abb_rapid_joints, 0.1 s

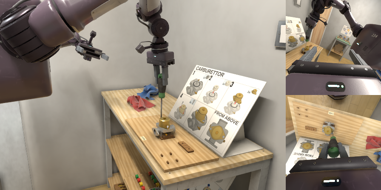R joints 123 24 -119 92 -71 23 154, 544 -115 235, 12 1 -99, -3 100 0, 32. L joints 13 68 -3 111 -63 63 -118, 391 179 326, -14 -99 -7, -94 11 33, 110. Torso joints 739. Base. Camera -20 -769 427, 56 78 -28, 81 -58 1
T_ROB_R: MoveAbsJ [123.0,24.2,-118.7,92.3,-71.1,22.8,154.1], vmax, fine, tool0;
T_ROB_R: g_MoveTo 32.3;
T_ROB_L: MoveAbsJ [13.1,68.4,-3.1,111.4,-63.1,63.0,-118.1], vmax, fine, tool0;
T_ROB_L: g_MoveTo 110.0;
Set_torso [739.0];
Set_base [0.0,0.0,0.0];

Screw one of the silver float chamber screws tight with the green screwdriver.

T_ROB_R: MoveAbsJ [124.3,25.7,-121.1,92.7,-67.2,25.8,126.0], vmax, fine, tool0;
T_ROB_R: g_MoveTo 0.0;
T_ROB_L: MoveAbsJ [13.3,68.4,-3.2,111.4,-63.1,63.0,-118.1], vmax, fine, tool0;
Set_base [-0.1,0.0,0.0];
